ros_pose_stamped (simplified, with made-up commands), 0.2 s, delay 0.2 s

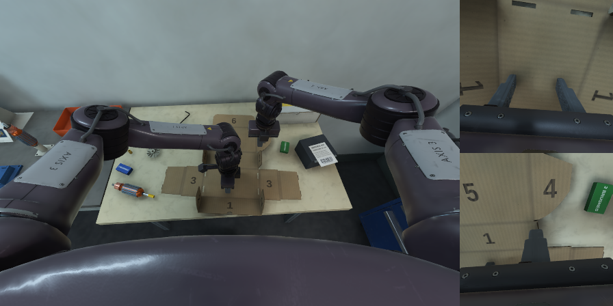R 565 -126 867, 1 0 -100, -1 -100 0, 0. L 419 7 797, 0 0 -100, 100 -1 0, 62. Base. Head 0 58. Camera 126 -1 1503, 52 0 -85, 0 -100 0
right_pose: {position: {x: 0.5648, y: -0.1259, z: 0.8671}, orientation: {x: 1.000, y: -0.007, z: 0.004, w: 0.002}}
right_gripper: {position: 0.0000}
left_pose: {position: {x: 0.4193, y: 0.0069, z: 0.7975}, orientation: {x: -0.711, y: -0.703, z: -0.003, w: 0.000}}
left_gripper: {position: 0.0617}
base: {forward: 0.0000, left: 0.0000, turn_left: 0.000}
head: {pan: 0.000, tilt: 1.014}

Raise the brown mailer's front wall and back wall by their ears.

right_pose: {position: {x: 0.5649, y: -0.1259, z: 0.8669}, orientation: {x: 1.000, y: -0.007, z: 0.004, w: 0.002}}
left_pose: {position: {x: 0.4186, y: 0.0075, z: 0.7946}, orientation: {x: -0.712, y: -0.702, z: -0.002, w: 0.002}}
head: {pan: -0.002, tilt: 1.013}
